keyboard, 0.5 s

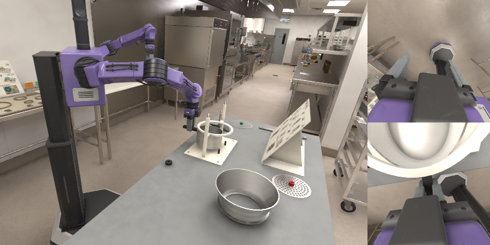R 68 487 1092, 0 100 0, -47 0 -88, 21. L -236 208 1603, 0 100 0, 37 0 -93, 94. Base. Camera 567, 2 38 92, 100 -6 0

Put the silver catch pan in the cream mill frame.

R> d1 s1 x21
